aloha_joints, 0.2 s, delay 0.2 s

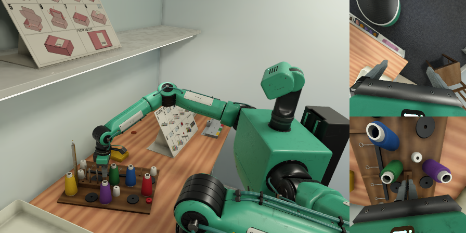R joints 99 24 -120 69 -72 69 -141, 723 -188 98, 0 0 -100, -1 100 0, 7. L joints 3 116 11 109 119 -94 22, 433 489 385, 0 0 -100, 0 100 0, 110. Torso joints 583. Base. Camera 516 779 881, -9 -90 -43, -99 6 8
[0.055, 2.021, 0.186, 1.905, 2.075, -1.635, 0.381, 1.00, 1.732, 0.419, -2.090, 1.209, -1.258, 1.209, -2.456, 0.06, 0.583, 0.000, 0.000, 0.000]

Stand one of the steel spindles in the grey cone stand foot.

[0.058, 2.019, 0.185, 1.906, 2.074, -1.636, 0.382, 1.00, 1.796, 0.434, -2.066, 1.249, -1.241, 1.269, -2.432, 0.00, 0.583, 0.000, 0.000, 0.000]
